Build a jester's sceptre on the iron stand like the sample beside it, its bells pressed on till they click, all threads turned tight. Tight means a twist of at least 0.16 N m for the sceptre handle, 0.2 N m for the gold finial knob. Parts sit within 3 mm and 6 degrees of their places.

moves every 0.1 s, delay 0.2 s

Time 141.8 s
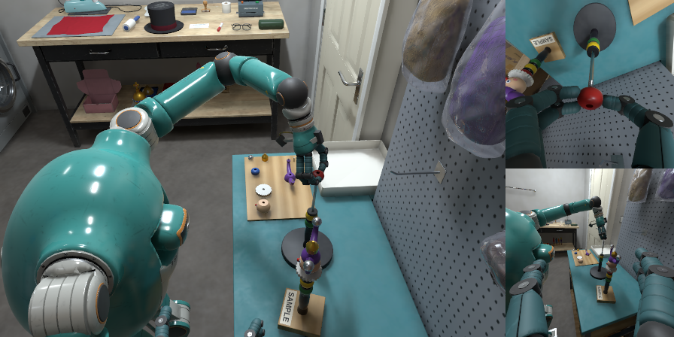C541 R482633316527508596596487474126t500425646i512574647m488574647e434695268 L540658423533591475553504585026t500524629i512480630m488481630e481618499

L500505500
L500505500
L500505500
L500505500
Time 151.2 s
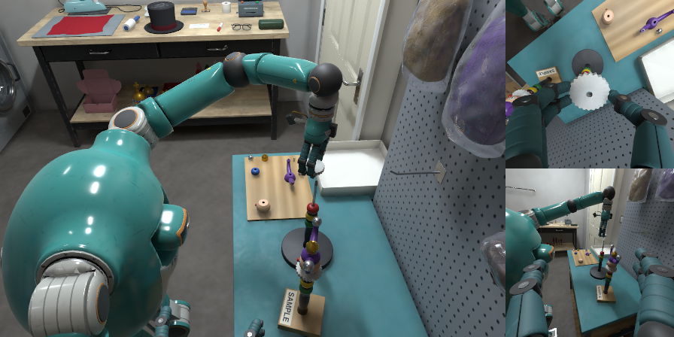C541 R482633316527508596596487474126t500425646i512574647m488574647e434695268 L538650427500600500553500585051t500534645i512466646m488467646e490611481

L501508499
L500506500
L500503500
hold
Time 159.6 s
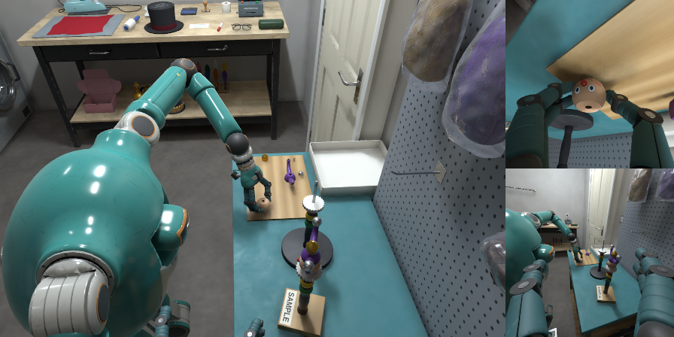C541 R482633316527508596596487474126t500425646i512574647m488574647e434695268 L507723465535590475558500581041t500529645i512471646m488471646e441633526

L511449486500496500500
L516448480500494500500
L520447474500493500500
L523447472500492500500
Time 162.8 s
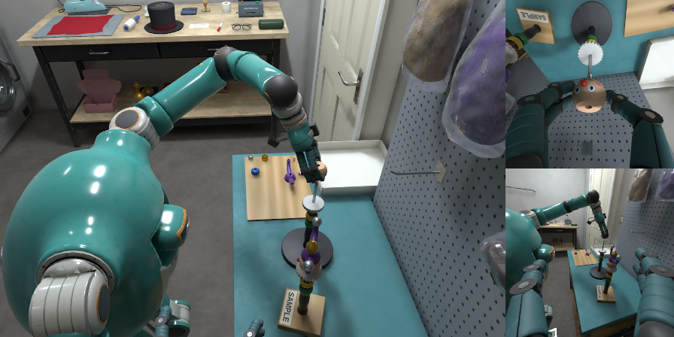C541 R482633316527508596596487474126t500425646i512574647m488574647e434695268 L539652424542590491520500598041t500529645i512472646m488471646e482613495

hold
hold
L500501499
L500503499
L500504500
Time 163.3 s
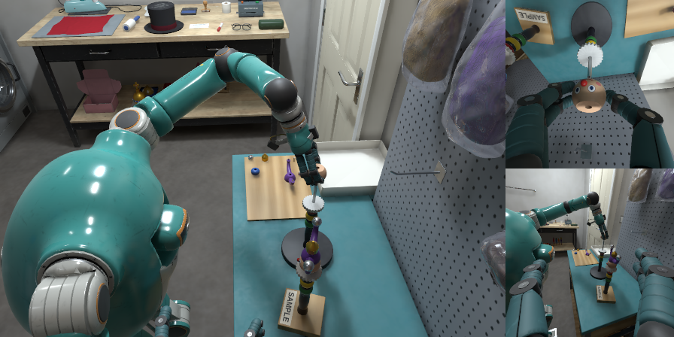C541 R482633316527508596596487474126t500425646i512574647m488574647e434695268 L539653424542590491520500598041t500529645i512472646m488471646e482613496

L500504500
L500504500
L500505500
L500505500
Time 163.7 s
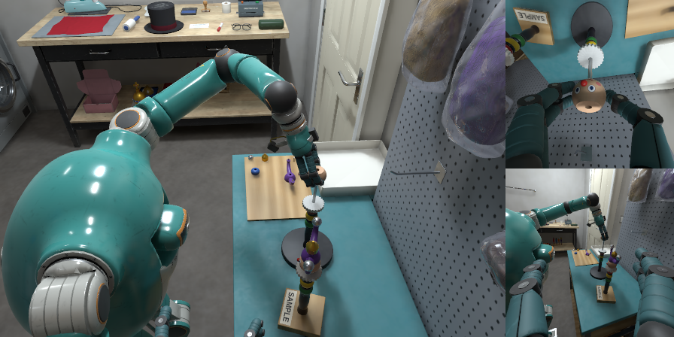C541 R482633316527508596596487474126t500425646i512574647m488574647e434695268 L539655424542590491520500598041t500529645i512472646m488471646e482614496

L500505500
hold
L499501500
hold
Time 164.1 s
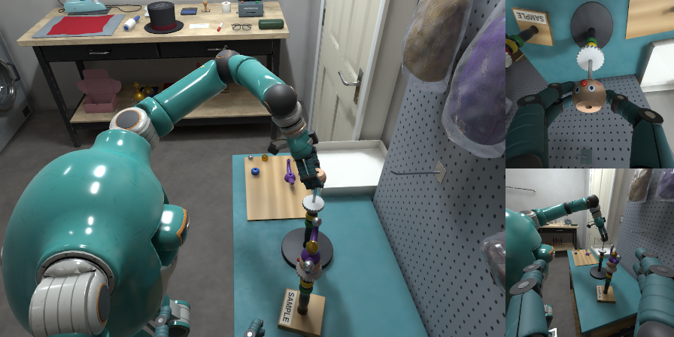C541 R482633316527508596596487474126t500425646i512574647m488574647e434695268 L539657424542590491520500598041t500529645i512472646m488472646e482615496

hold
L500504500
L500510500
L500521499
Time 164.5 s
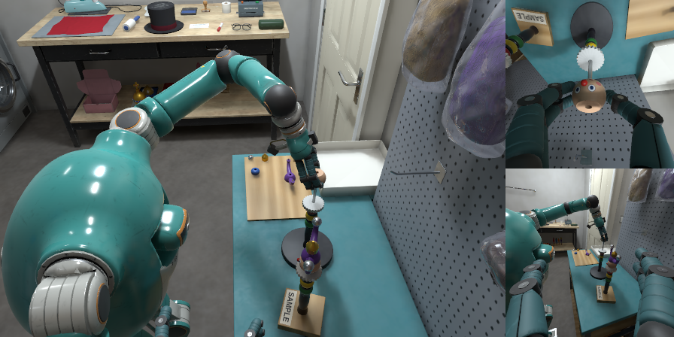C541 R482633316527508596596487474126t500425646i512574647m488574647e434695268 L539657424543590491520500598041t500530645i512472646m488472646e482615496

L500528499
L499530499
L499525499t500492498i500506498m500506499
L499517499t500497500i500502500m500502500
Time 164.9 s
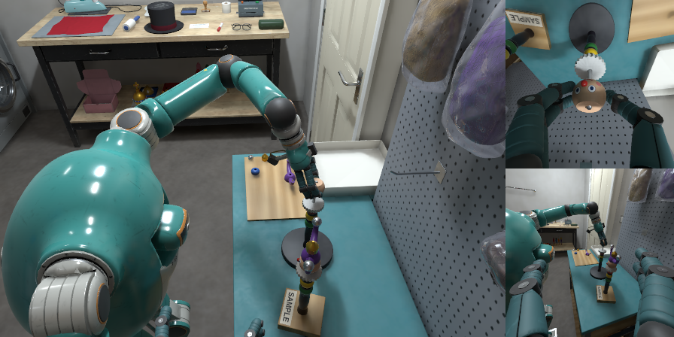C541 R482633316527508596596487474126t500425646i512574647m488574647e434695268 L539667424542590491520500598041t500530645i512472646m488472646e483619497

L499510499t500501500i500499500m500499500
Lt500502500i500497500m500498500
L500501500t500503500i500496500m500496500
Lt500503500i500495500m500495500
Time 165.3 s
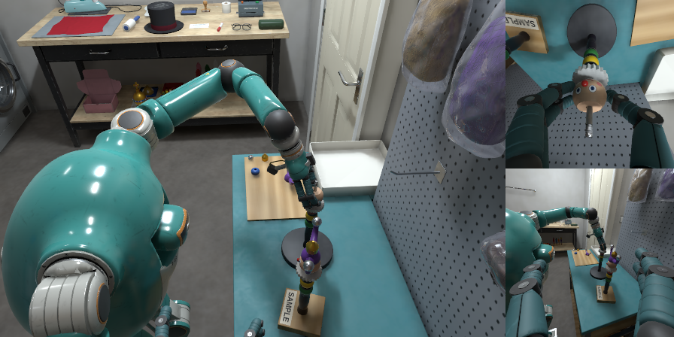C541 R482633316527508596596487474126t500425646i512574647m488574647e434695268 L539673423542590491520500598043t500532646i512471646m488471646e483623497

Lt500507500i500493500m500493500
Lt500505500
hold
L497499501
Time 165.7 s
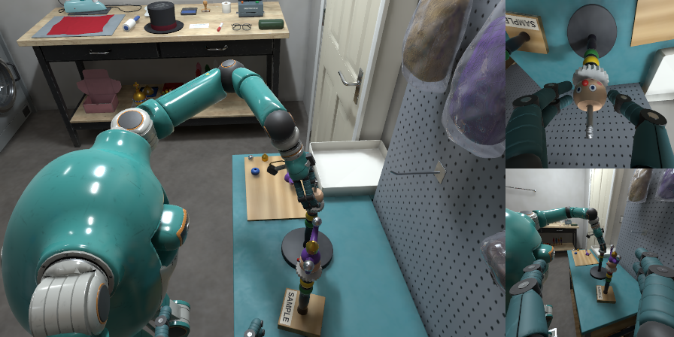C541 R482633316527508596596487474126t500425646i512574647m488574647e434695268 L539673423542590491520500598054t500537646i512465646m488465646e483623497

L493497501
L485494503e493492506
L479492507500501501500
L481492514502505501500
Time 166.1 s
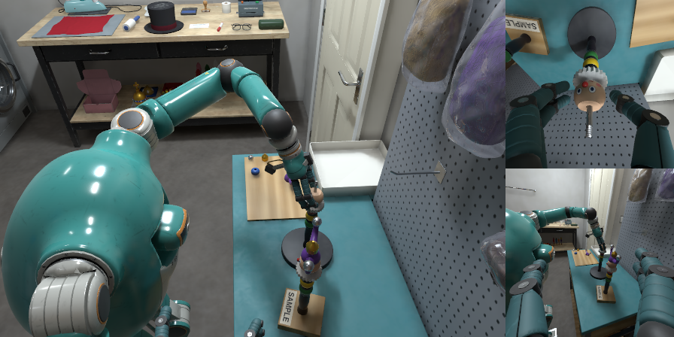C541 R482633316527508596596487474126t500425646i512574647m488574647e434695268 L537672424542590491520500598058t500538646i512463646m488463646e483623498

L487495523505509502500t500496500i500504500m500504500
L495499537508515505500t500495500i500505500m500505500
L501503549510521507500t500495500
L504510557511526507500i500502500m500502500
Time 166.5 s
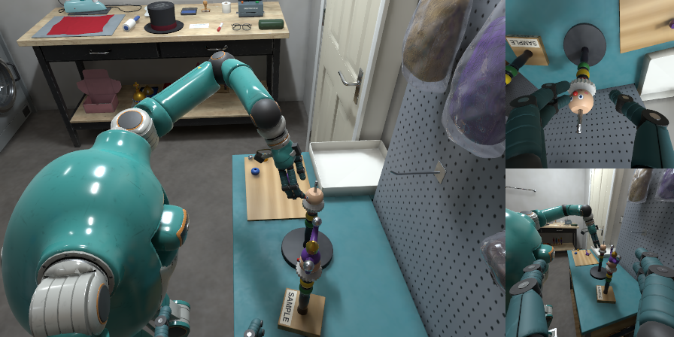C541 R482633316527508596596487474126t500425646i512574647m488574647e434695268 L530670432539591491530496595055t500537646i512464646m488464646e477620504

L504518561511528508500t500494499i500504500m500505500e474505520
L504527561510529508500t500498499i500501500m500501500e478507516
L504535561509530508500t500501500e482509513
L504540561508530508500t500502500e487512510
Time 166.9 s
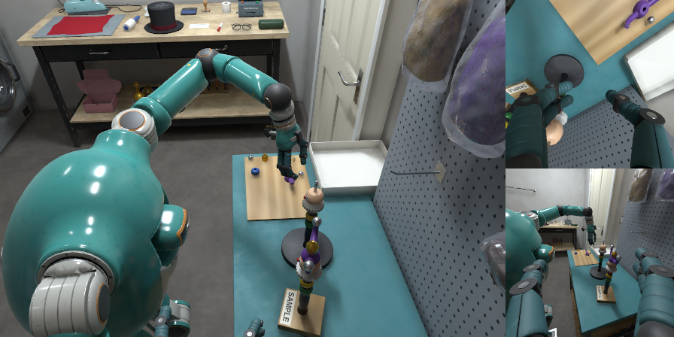C541 R482633316527508596596487474126t500425646i512574647m488574647e434695268 L531675457526596494564488576046t500531645i512468646m488469646e465621513

L504541561507530508500e492513507
L504541559506529508500
L504541556505528508500
L503540547504524506500
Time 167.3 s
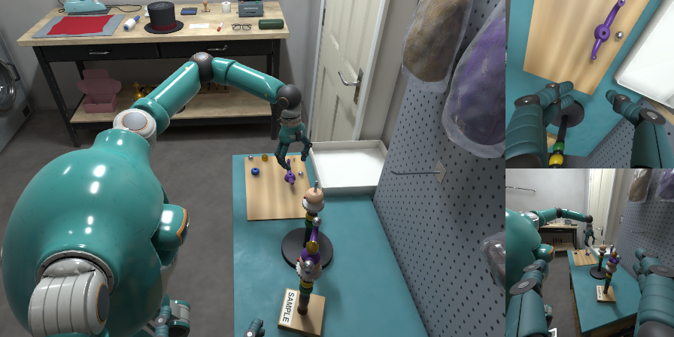C541 R482633316527508596596487474126t500425646i512574647m488574647e434695268 L533693483511599496592491539047t500533645i512468646m488469646e459626518

L502538536503518505500
L502531522502511503500
L501524510501506501500
L500515504
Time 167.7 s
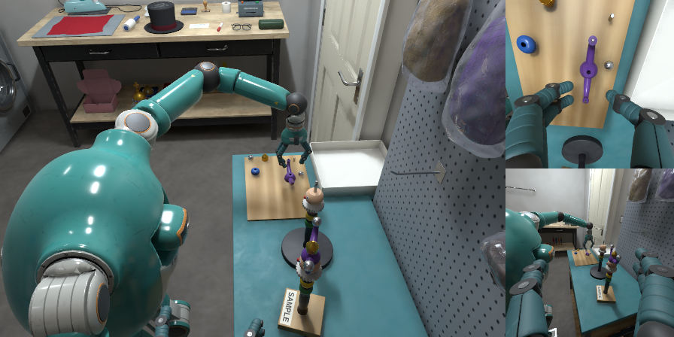C541 R482633316527508596596487474126t500425646i512574647m488574647e434695268 L534710502501600499600499509047t500533645i512468646m488469646e462634518

L500507501
L500502500
hold
hold
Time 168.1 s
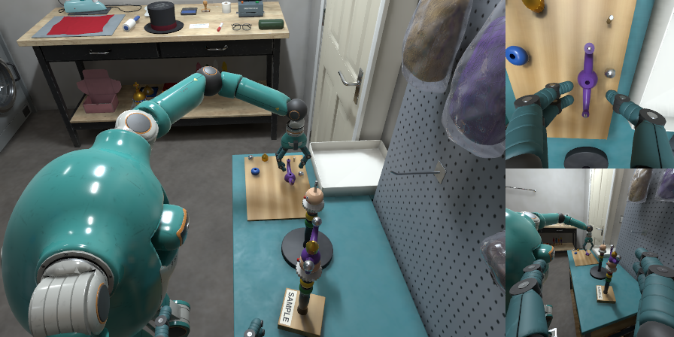C541 R482633316527508596596487474126t500425646i512574647m488574647e434695268 L534715504501600499600499505047t500533645i512468646m488469646e463637517

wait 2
L500502500
L500505500500501500500
L499513500
L499521501500501500500
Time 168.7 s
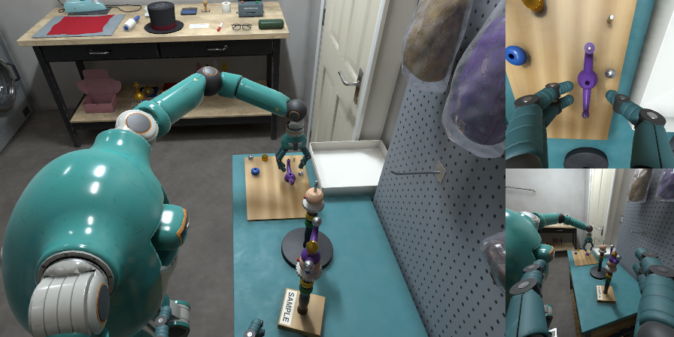C541 R482633316527508596596487474126t500425646i512574647m488574647e434695268 L534716504501600499600499505047t500533645i512468646m488469646e463637517

L499525501
L499523500t500496500i500504500m500504500
L499517500t500489500i500511500m500511500
L500511500t500497500i500503500m500503500
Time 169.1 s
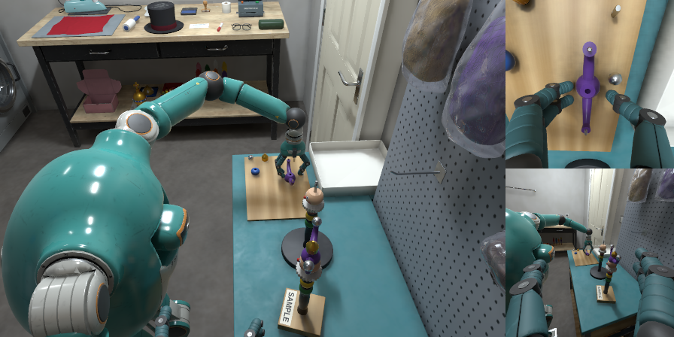C541 R482633316527508596596487474126t500425646i512574647m488574647e434695268 L534725504501600499600499504047t500533645i512468646m488469646e464641517

L500506500t500499500i500502500m500502500
Lt500498500i500502500m500502500
Lt500490498i500507499m500507499
Lt500484495i500512497m500511497
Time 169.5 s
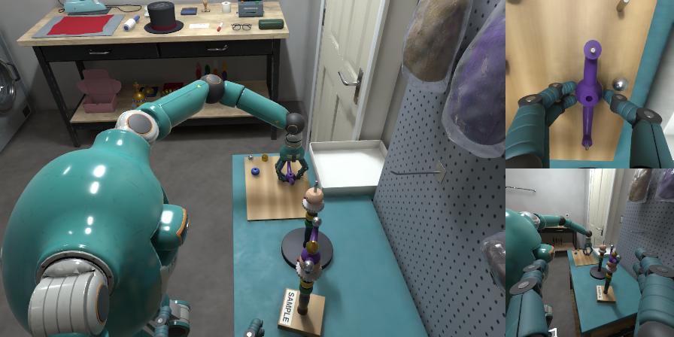C541 R482633316527508596596487474126t500425646i512574647m488574647e434695268 L534729504501600499600499504038t500528645i512473646m488474647e464643516

Lt500484495i500513497m500513497
Li500514497
Lm500512497
L501499500
L501495500
L501485500t500488496i500511497m500510497
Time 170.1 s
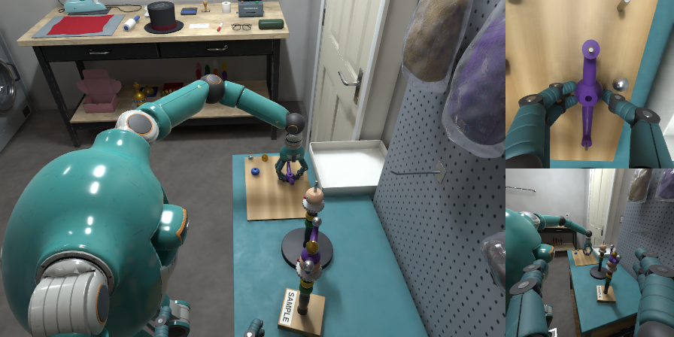C541 R482633316527508596596487474126t500425646i512574647m488574647e434695268 L534729504500600499600500504034t500525645i512473646m488475646e465643516

L500473499t500490498i500509498m500508498
L500461494e495480503
L501453487t500490497e497476501
L502449476
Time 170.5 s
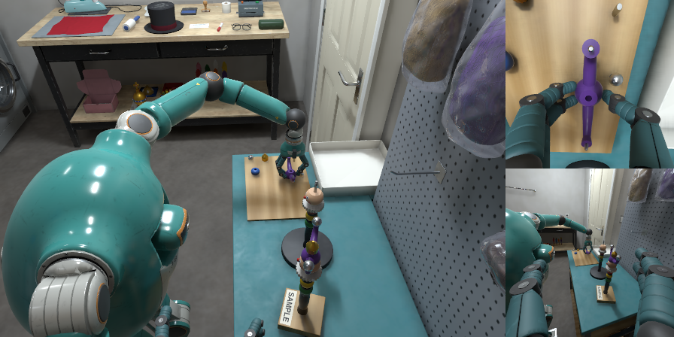C541 R482633316527508596596487474126t500425646i512574647m488574647e434695268 L534723504501600499600499504034t500526645i512474647m488475646e463640517

L503447465500499500500
L504448456500498501500t500488496i500510497
L505447450500498501500t500486496i500512497m500510497
L505447448500498500500t500485495i500513496m500511497
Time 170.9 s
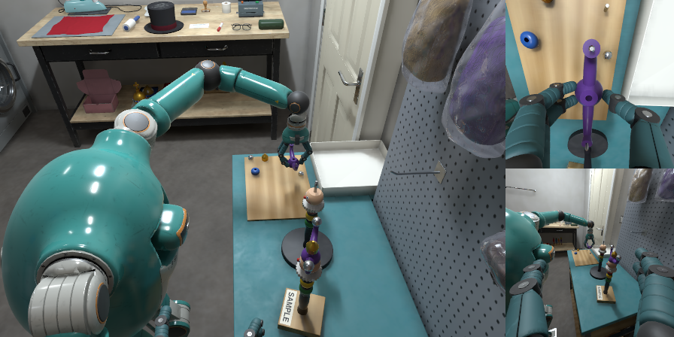C541 R482633316527508596596487474126t500425646i512574647m488574647e434695268 L535701494501600499600499505034t500526645i512474647m488475646e463631517

L505446448500498500500
L505447448499498501500
L505449448499498501500e525478472
L505451447500498500500
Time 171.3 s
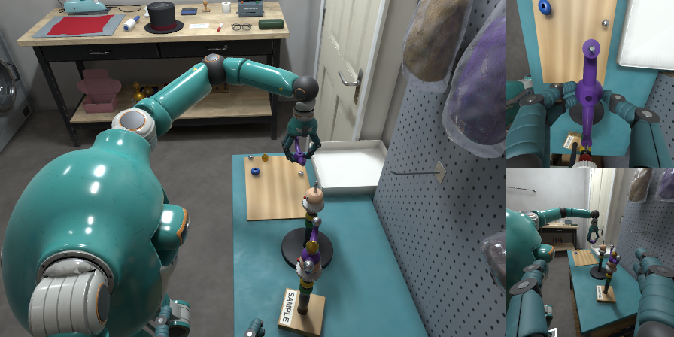C541 R482633316527508596596487474126t500425646i512574647m488574647e434695268 L536678472501600500600499508034t500526645i512474646m488476646e471623510

L505455448500498500500
L505465448500498500500
L505477450500498500500
L504488454500498500500
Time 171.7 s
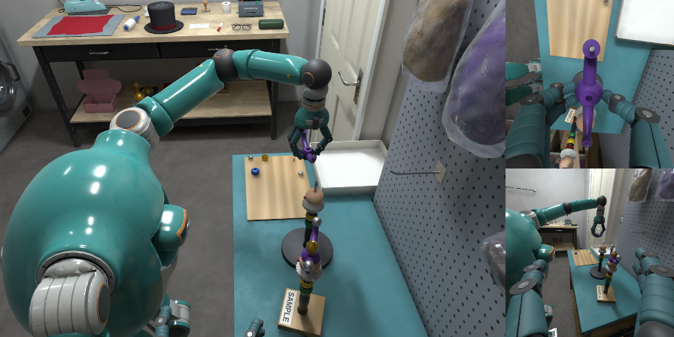C541 R482633316527508596596487474126t500425646i512574647m488574647e434695268 L538656449501600499599499511034t500526645i512474646m488476646e481614496

L503495460499498500500t500488496i500511497m500509497
L503500470t500490497i500509498m500507498
L503503480
L501506489
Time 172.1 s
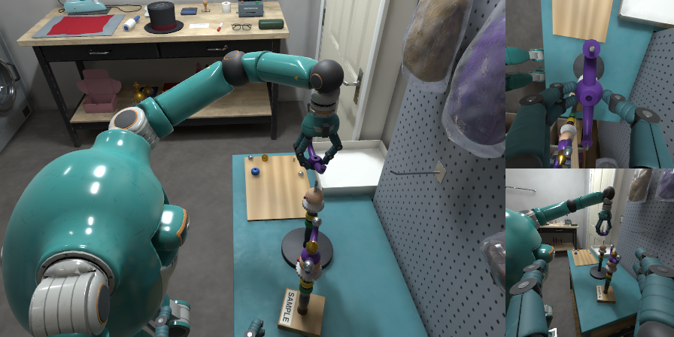C541 R482633316527508596596487474126t500425646i512574647m488574647e434695268 L539650429501600500599499514034t500526645i512474646m488476646e489611482

L500508496
L500507499
L501505500
L500503500
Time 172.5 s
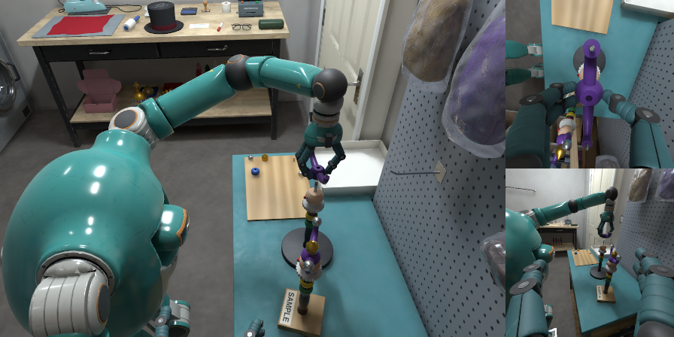C541 R482633316527508596596487474126t500425646i512574647m488574647e434695268 L540652423501600499599499514034t500526645i512474647m488476646e491611478

hold
hold
hold
hold
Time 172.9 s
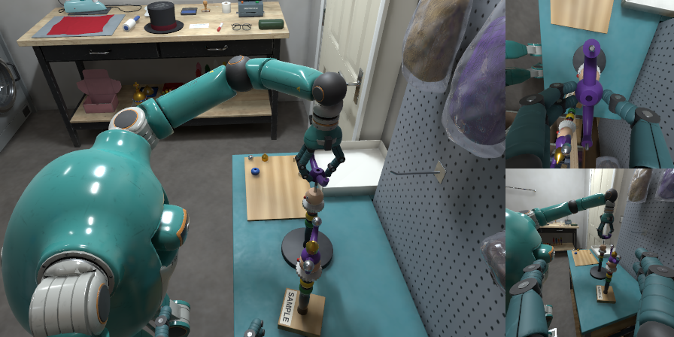C541 R482633316527508596596487474126t500425646i512574647m488574647e434695268 L540653423501600499599499514034t500526645i512474647m488476646e491612479

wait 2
L500501500
L500503500
L500505501
L500506501
L500505500
L500505500
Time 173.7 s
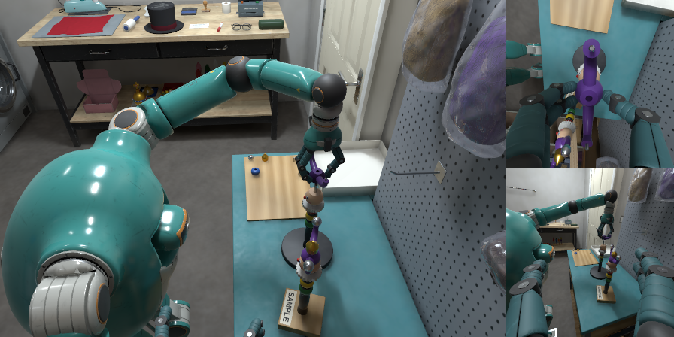C541 R482633316527508596596487474126t500425646i512574647m488574647e434695268 L540654423501600499599499514034t500526645i512474647m488476646e491613479

L500505500
L500506500
L500505500
L500505500
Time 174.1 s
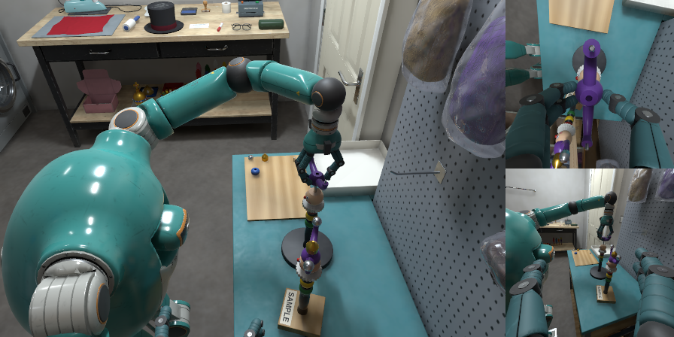C541 R482633316527508596596487474126t500425646i512574647m488574647e434695268 L540657423501600499599499514034t500526645i512474647m488476646e492614480

L500504500
hold
hold
hold
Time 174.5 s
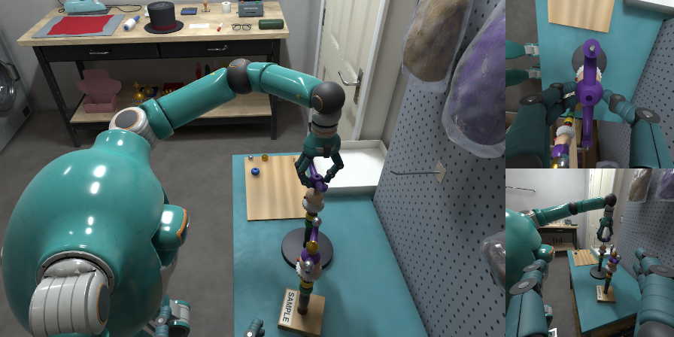C541 R482633316527508596596487474126t500425646i512574647m488574647e434695268 L540659423501600499599499514034t500526645i512474647m488476646e492615480

L500503500
L500507500
L500512500
L500514500t500492498i500507498m500505499
L500511500t500497500i500502500m500502500
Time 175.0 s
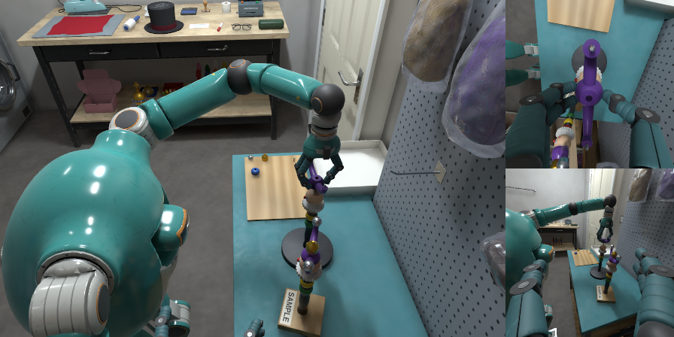C541 R482633316527508596596487474126t500425646i512574647m488574647e434695268 L540660423501600499599499514034t500526645i512474647m488476646e492616480

L500506500t500501500i500499500m500499500
Lt500502500i500498500m500498500
Lt500503500i500497500m500497500
Lt500504500i500496500m500496500
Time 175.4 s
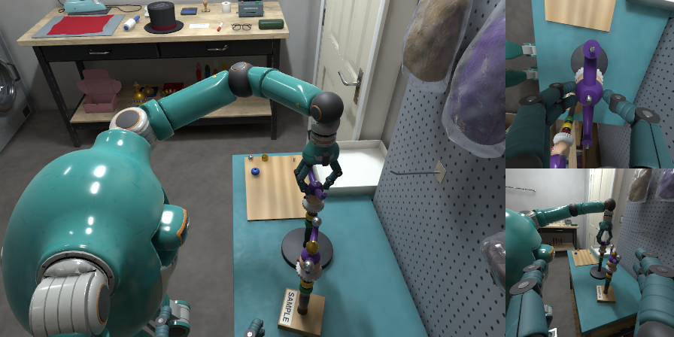C541 R482633316527508596596487474126t500425646i512574647m488574647e434695268 L540665423501600499599499514036t500527646i512473647m488475647e492618481

Li500497500m500496500
Lt500503500
Lm500498500
L500497501
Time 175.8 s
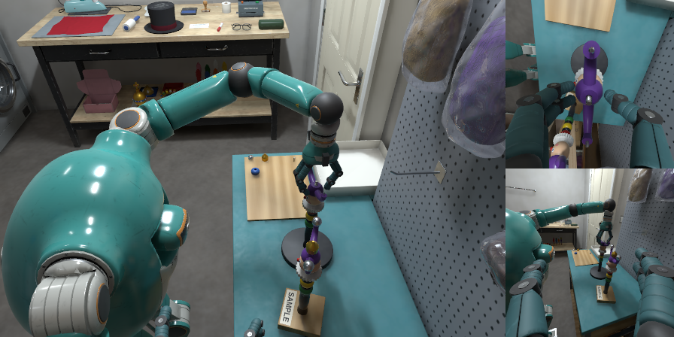C541 R482633316527508596596487474126t500425646i512574647m488574647e434695268 L540665423501600499599499514044t500531646i512469647m488471647e492618481

L500493502m500499500
L499484504500499500500
L498477508
L496477516500495500500
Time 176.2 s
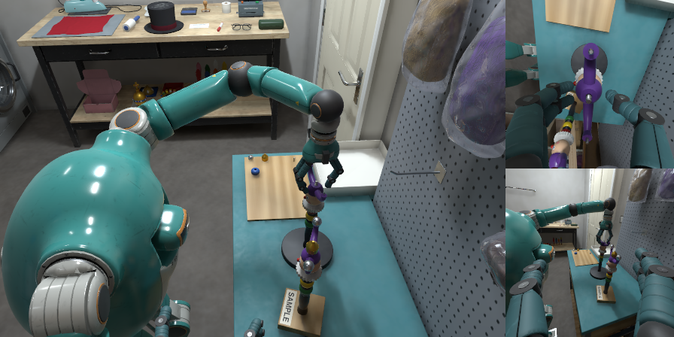C541 R482633316527508596596487474126t500425646i512574647m488574647e434695268 L540663424501600499599499514046t500532646i512469647m488469647e492617481

L493483524500490500500t500496500i500504500m500504500e487487516
L490491536500483500500t500495500i500505500m500505500e481490526
L487498547500477501500t500495500i500505500m500505500e477499534
L485502555500472501500t500496499i500503499m500503499e471502539
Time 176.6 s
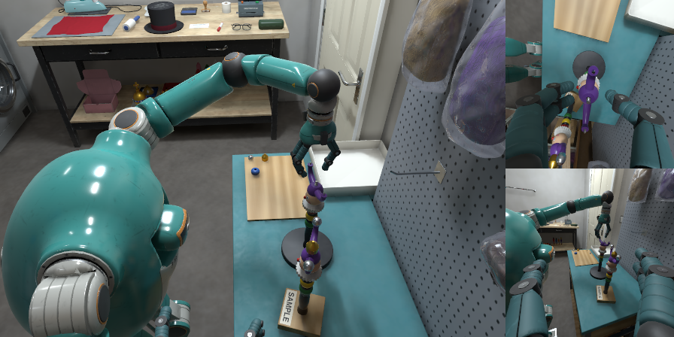C541 R482633316527508596596487474126t500425646i512574647m488574647e434695268 L538654432501600499597499525043t500531646i512470647m488470647e488612485

L484505557500471500500t500499500i500501500m500501500
L483512558500470500500i500501500m500501500
L483521559500470501500
L484530559500470501500
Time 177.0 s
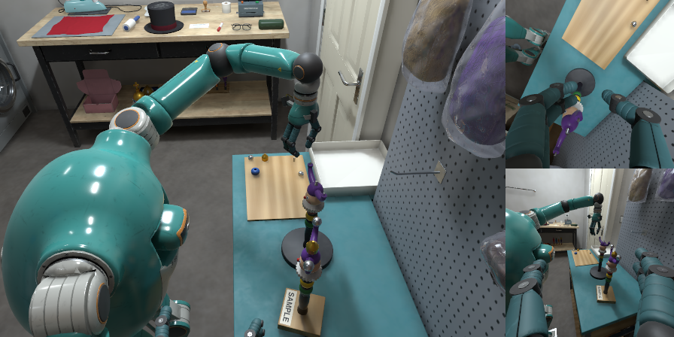C541 R482633316527508596596487474126t500425646i512574647m488574647e434695268 L532656456502600499578499562036t500527645i512474646m488474646e476612501

L484536558500470501500
L484540558500470501500
L484541557500471500500
L484541558501471500500
